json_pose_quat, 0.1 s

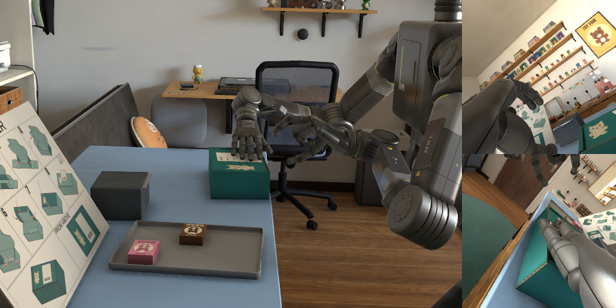R 435 -144 879, 0 31 -95, -5 95 31, 31, tips 56 104 74, 27 144 93, 4 156 98, -18 147 95, -40 122 85. L 363 65 1001, 88 6 -48, -47 -7 -88, 62, tips 15 -9 124, 23 -85 125, 6 -85 125, -10 -41 65, -21 -40 59. Base. Camera 456 1342 1341, 2 -96 -27, -100 -3 3
{"right": {"position": [0.435, -0.144, 0.879], "rotation": [0.002, -0.027, 0.987, 0.156], "gripper": 0.031, "thumb": [0.056, 0.104, 0.074], "index": [0.027, 0.144, 0.093], "middle": [0.004, 0.156, 0.098], "ring": [-0.018, 0.147, 0.095], "little": [-0.040, 0.122, 0.085]}, "left": {"position": [0.363, 0.065, 1.001], "rotation": [0.367, -0.639, 0.575, -0.356], "gripper": 0.062, "thumb": [0.015, -0.009, 0.124], "index": [0.023, -0.085, 0.125], "middle": [0.006, -0.085, 0.125], "ring": [-0.010, -0.041, 0.065], "little": [-0.021, -0.040, 0.059]}, "base": [0.000, 0.000, 0.000]}

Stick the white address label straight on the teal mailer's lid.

{"right": {"position": [0.435, -0.146, 0.884], "rotation": [-0.002, -0.026, 0.990, 0.138], "gripper": 0.028, "index": [0.027, 0.144, 0.094], "middle": [0.004, 0.151, 0.105], "ring": [-0.018, 0.141, 0.102], "little": [-0.040, 0.123, 0.085]}, "left": {"position": [0.364, 0.065, 1.001], "rotation": [0.366, -0.639, 0.575, -0.356], "little": [-0.022, -0.040, 0.058]}}
